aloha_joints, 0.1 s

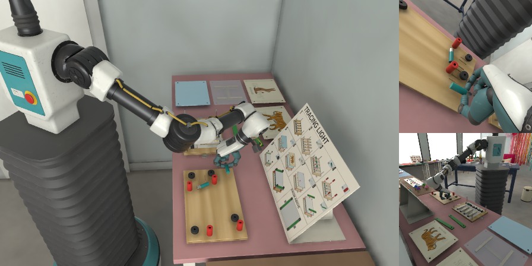R joints 4 58 69 84 -110 -135, 243 -550 40, 0 0 -100, -50 86 0, 2, tips 18 34 106, 19 58 107, 7 43 64, -10 41 57, -21 40 52. Torso joints 448. Base. Camera -586 -843 906, 70 35 -62, 45 -89 1
[0.073, 1.008, 1.203, 1.458, -1.925, -2.355, 0.02, 0.018, 0.034, 0.106, 0.019, 0.058, 0.107, 0.007, 0.043, 0.064, -0.010, 0.041, 0.057, -0.021, 0.040, 0.052, 0.448, 0.000, 0.000, 0.000]

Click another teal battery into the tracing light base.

[0.029, 1.091, 1.296, 1.629, -1.853, -2.154, 0.00, 0.018, 0.037, 0.104, 0.019, 0.054, 0.105, 0.007, 0.044, 0.063, -0.010, 0.041, 0.057, -0.021, 0.041, 0.052, 0.448, 0.000, 0.000, 0.000]
